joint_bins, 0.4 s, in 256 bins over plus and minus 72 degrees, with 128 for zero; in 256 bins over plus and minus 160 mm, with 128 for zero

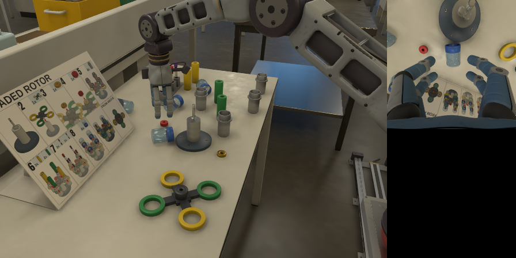R joints 23 55 56 0 69 -143, 969 -285 124, 0 0 -100, -50 87 0, 61, tips 18 -39 147, 18 39 147, -18 39 147, -18 -39 146. Torso joints 385. Base. Camera 595 547 601, 26 -81 -52, -95 -31 0

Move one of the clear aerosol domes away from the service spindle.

126 132 128 128 123 127 125 128 128 128 128 128 128 128 128 128 128 128 128 128 128 128 128
